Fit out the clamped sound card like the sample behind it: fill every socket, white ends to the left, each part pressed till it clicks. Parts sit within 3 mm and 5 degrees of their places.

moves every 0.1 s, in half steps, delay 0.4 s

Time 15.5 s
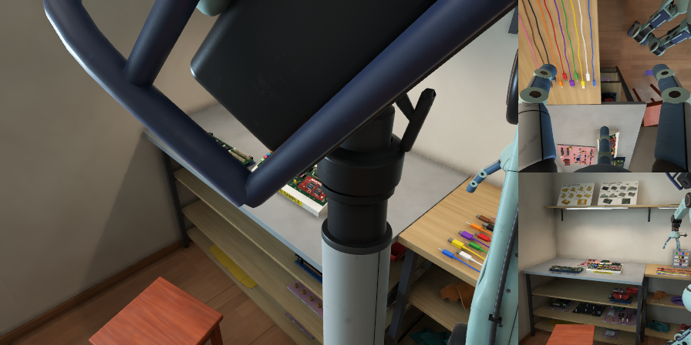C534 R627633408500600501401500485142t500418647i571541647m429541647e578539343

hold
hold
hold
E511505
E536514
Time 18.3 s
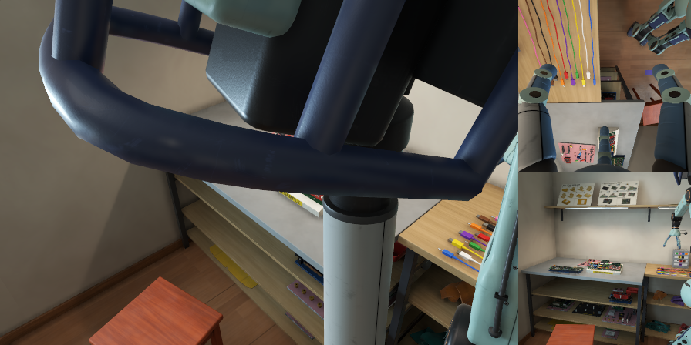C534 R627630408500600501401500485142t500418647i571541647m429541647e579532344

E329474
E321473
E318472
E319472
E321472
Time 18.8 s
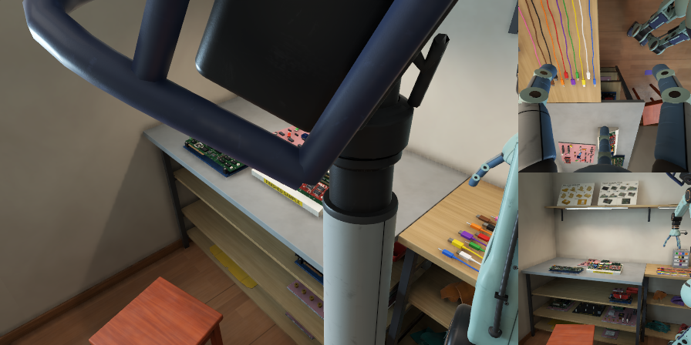C534 R627630408500600501401500485142t500418647i571541647m429541647e579532344

E326473
E336474
E350477
E366479
E385482
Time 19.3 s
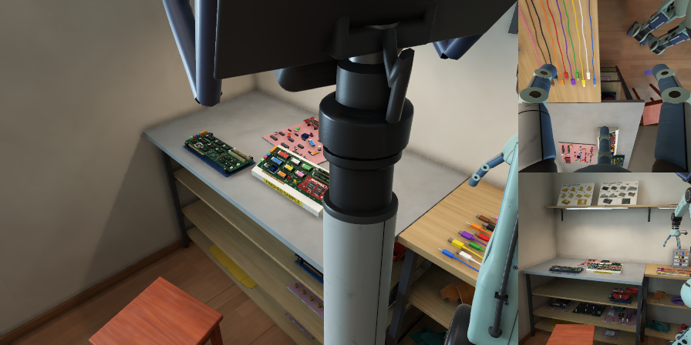C534 R627630408500600501401500485142t500418647i571541647m429541647e579532344

E406485
E429489
E453493
hold
hold
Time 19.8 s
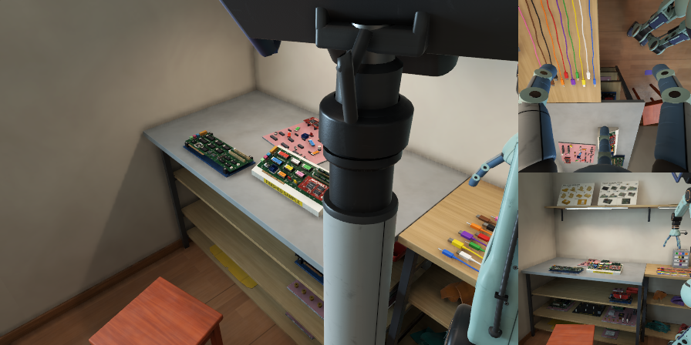C534 R627630408500600501401500485142t500418647i571541647m429541647e579532344

hold
hold
hold
hold
hold
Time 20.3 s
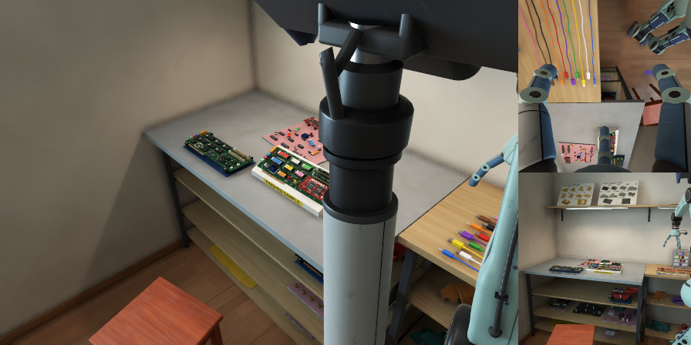C534 R627630408500600501401500485142t500418647i571541647m429541647e579532344

hold
B500502500
B500505500
B499508500
B499511500
B499513500
B499515499
B499518499
B499520500
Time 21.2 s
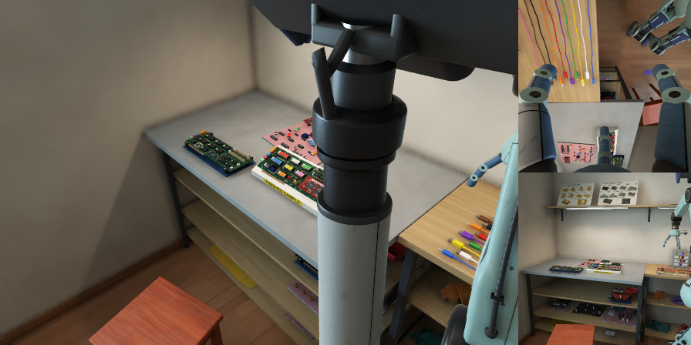C534 R625630408500600500401500485142t500418647i571541647m429541647e577532343

B498523500
B498525500
B498527499
B498529499
B498530499
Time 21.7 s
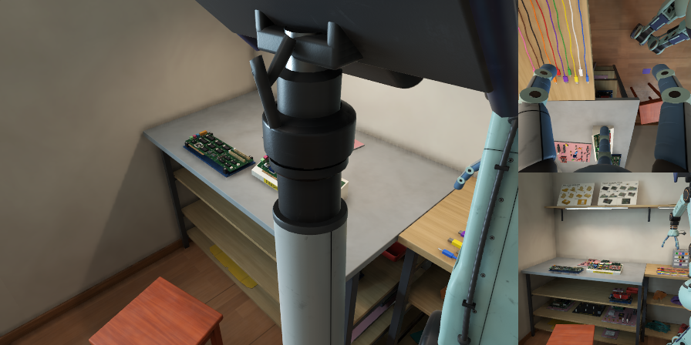C534 R616630406500600501401500485142t500418647i571541647m429541647e568532342

B498532500
B498534500
B497536499
B497536499
B498537499
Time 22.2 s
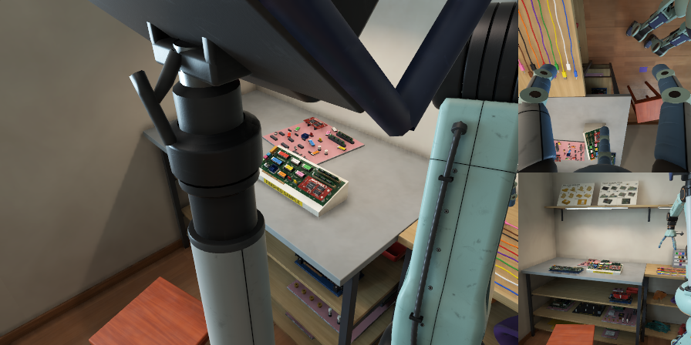C534 R602630402500600501401500485142t500418647i571541647m429541647e554532338

B498537500
B497538500
B497539499
B497540499
B497541499
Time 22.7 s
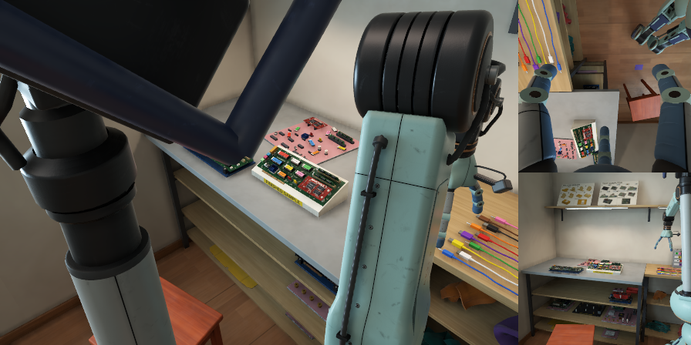C534 R583630398500600501401500486142t500418647i571541647m429541647e534532334

B497539499
B498539499
B498539500
B497538500
B497537499
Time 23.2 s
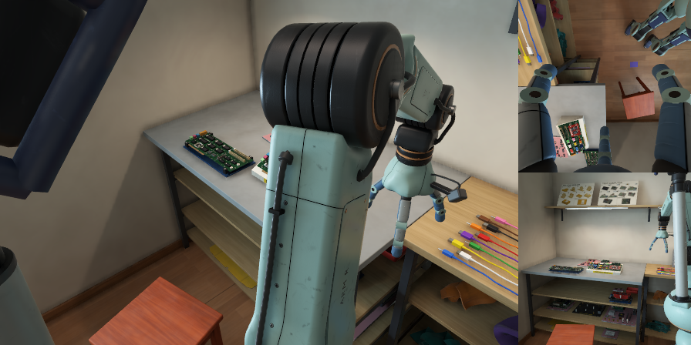C534 R562630393500600501401500486142t500418647i571541647m429541647e513532329

B497536499
B498535499
B498534499
B498531500
B498530500
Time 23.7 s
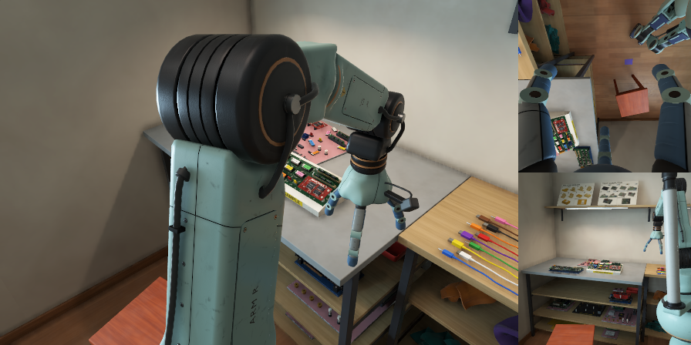C534 R541630388500600501401500486142t500418647i571541647m429541647e493532325

B498529499
B498527499
B498525500
B498523500
B498520500
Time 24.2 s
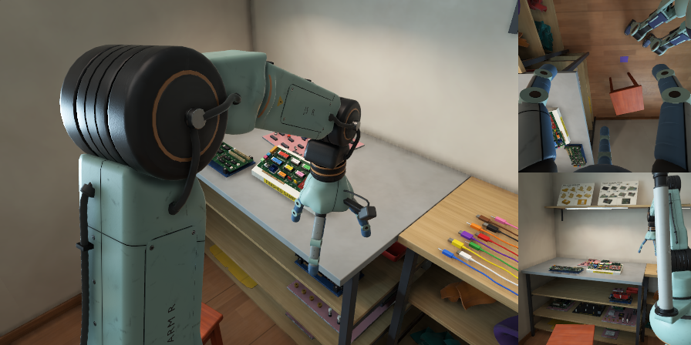C534 R524630385500600501401500486142t500418647i571541647m429541647e475532321

B499518500
B499515499
B499513499
B499510500
B500507500
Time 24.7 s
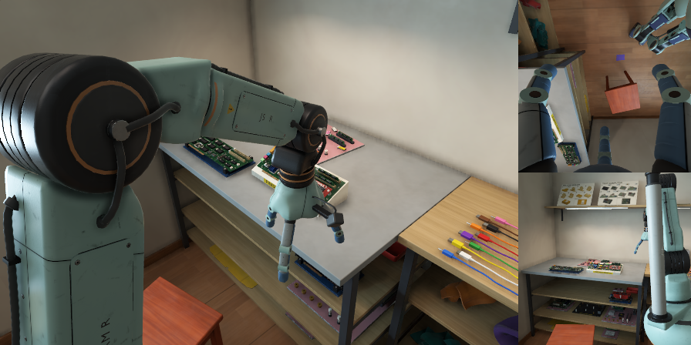C534 R511630381500600501401500486142t500418647i571541647m429541647e462532318

B500505500
hold
B500502500
B502504500
B504507500
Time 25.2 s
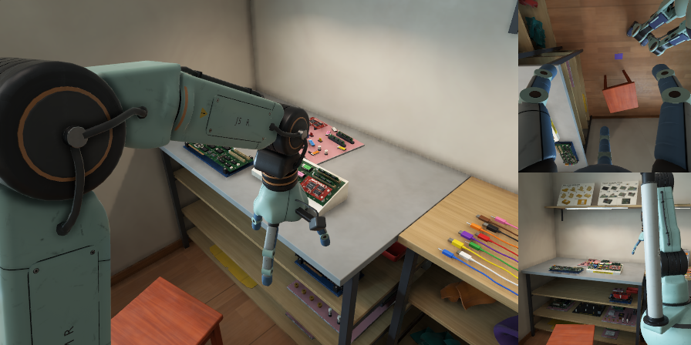C534 R504630380500600501401500487142t500418647i571541647m429541647e456532317

B505511500
B506515499
B508518499
B510521500
B511523500
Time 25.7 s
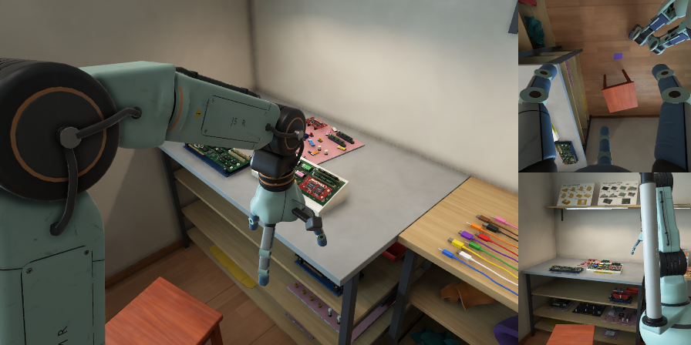C534 R503630380500600501401500487142t500418647i571541647m429541647e453532317

B512526499
B513529499
B514531499
B515533499
B516534499
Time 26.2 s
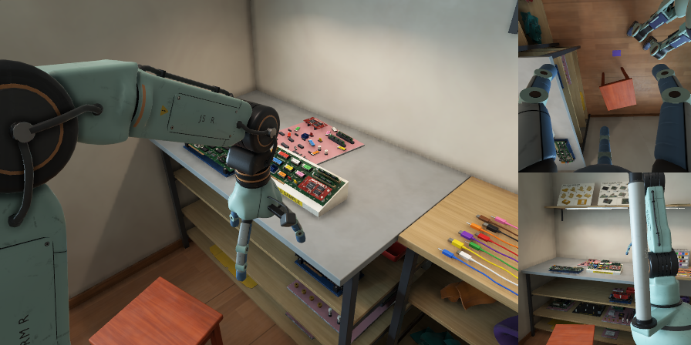C534 R492630384500600501401500487142t500418647i571541647m429541647e443532320

B516535500
B516537499
B517538499
B518538499
B518538499
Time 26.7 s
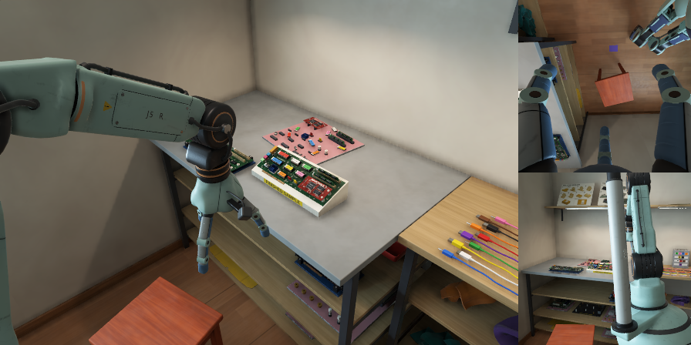C534 R474630389500600501401500487142t500418647i571541647m429541647e425532326

B517539499
B517539499
B517537499
B517536499
B516535499
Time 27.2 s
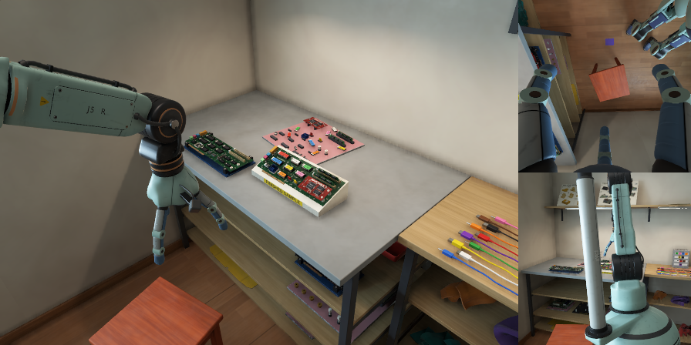C534 R452630396500600501401500487142t500418647i571541647m429541647e403532333

B515534499
B515532500
B514530500
B513528499
B512526499
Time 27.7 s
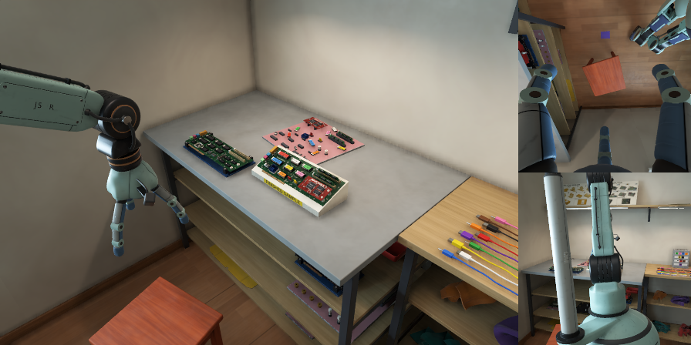C534 R431630402500600500401500488142t500418647i571541647m429541647e381532339

B510523499
B509519500
B507516500
B506513500
B505511499
